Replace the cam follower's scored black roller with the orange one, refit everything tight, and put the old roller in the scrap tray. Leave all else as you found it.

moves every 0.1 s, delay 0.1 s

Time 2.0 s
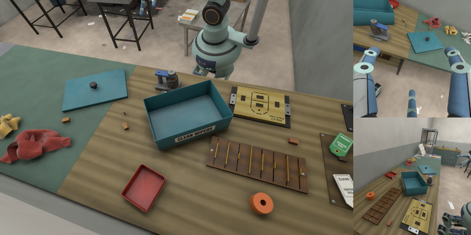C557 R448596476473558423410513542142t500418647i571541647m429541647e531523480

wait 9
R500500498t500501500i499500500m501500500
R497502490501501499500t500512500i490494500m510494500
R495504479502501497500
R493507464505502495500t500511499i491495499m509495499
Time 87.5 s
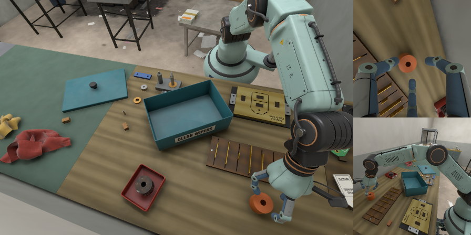C557 R556636263491593465404482477068t500458646i536521646m464521646e557557370

R498525501
R499525500500501500500
R500523500
R500518500
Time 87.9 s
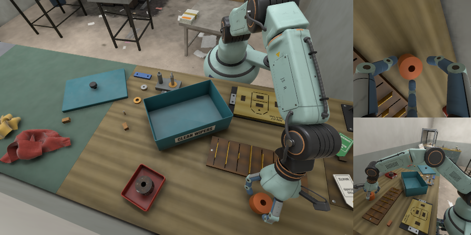C557 R556647264490593466404482480071t500456646i537522646m463522646e557560368

R500512500
R500506500
hold
hold
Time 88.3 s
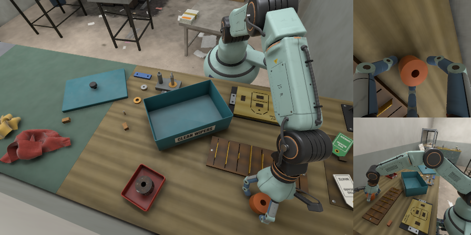C557 R555650264490593466404482480071t500456646i537522646m463522646e557561367

hold
Rt500505500i496498500m504498500
hold
Rm504498500
Rt500504500i497498500m504498500
Rt500504500i497498500m504497500
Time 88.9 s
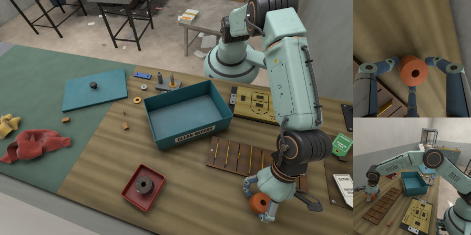C557 R555650264490593466404482480063t500461646i534520646m466520646e557561367

Rt500504500i497498500
Rt500504500i497498500m504498500
Rt500504500i501500500m499500500
Rt500501500m499500500
Rt500512497i485491496m516491495
Rt500524490i469482486m532482485
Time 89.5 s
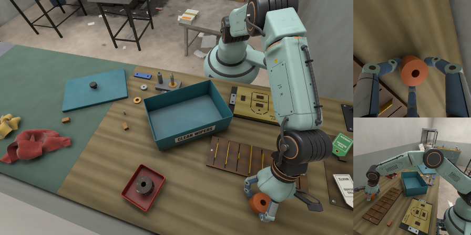C557 R556650264490593466404482480056t500466647i532519646m468518646e557561367

Rt500533483i460476475m541477474
R500497500t500532484
R500492501i461478476m538476475
R500482501
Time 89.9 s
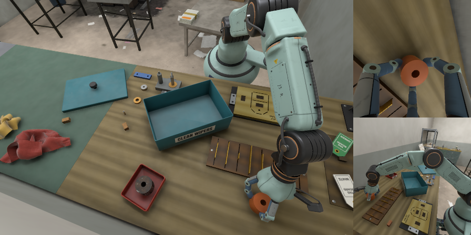C557 R555650264490593466404482480050t500469645i530517645m472517646e557561367

R499471503500501500500
R495461510500503499500
R490458520500504499500
R484462531501505499500
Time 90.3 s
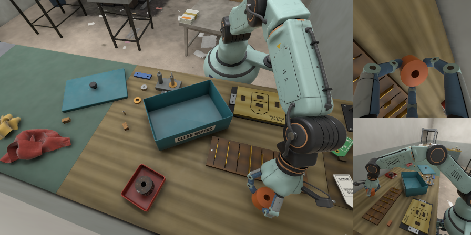C557 R553635268489594466403483484050t500469645i529517645m471517646e556553374

R480471540501505499500
R478482544501506499500
R477488546502506499500
R477492547502507499500
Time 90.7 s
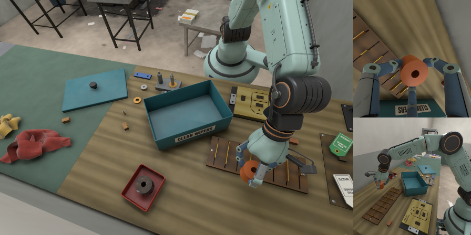C557 R543626286488594469402485492050t500469645i529517645m471517646e552539389

R476494547502507499500
R476494547502507499500
R477493547502508499500
R476493547502508500500
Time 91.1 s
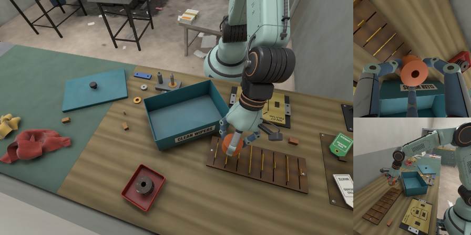C557 R532624307486595472401487503050t500469645i529517645m471517646e549531405

R476493547502508500500
R476494547502508499500
R477494546502508499500
R476493546502508500500
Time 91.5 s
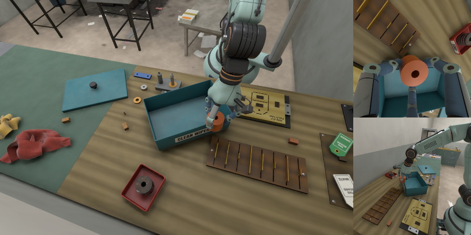C557 R521621327484596475402488514050t500469645i529517645m471517646e549525421

R476493546502508500500m538476474
R476493547501509500500
R477493547501508500500
R477494546502508500500
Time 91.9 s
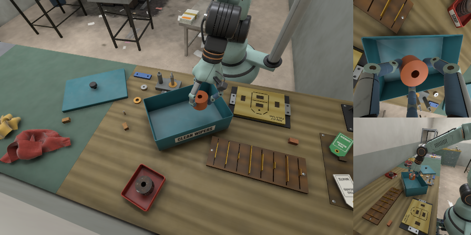C557 R510619348482596479404488526050t500469645i529517645m471516646e554522434

R476494546502508500500
R476493546502507500500
R476493547501506500500
R477494547501506500500
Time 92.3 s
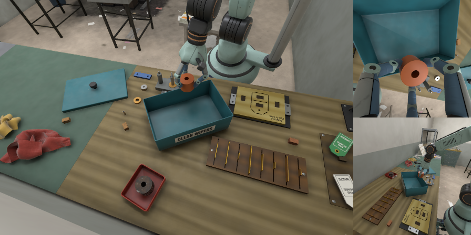C557 R499617368481596482407488536050t500469645i529517645m471516646e562521443

R477495546502506500500
R476497545502506500500
R477502544501505501500
R481508536501504501500
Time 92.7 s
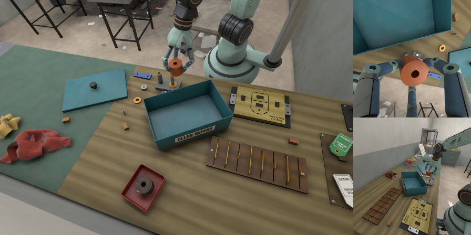C557 R489616388479597484411488543050t500469645i529517645m471516646e570522442

R489513521
R495512508
hold
hold
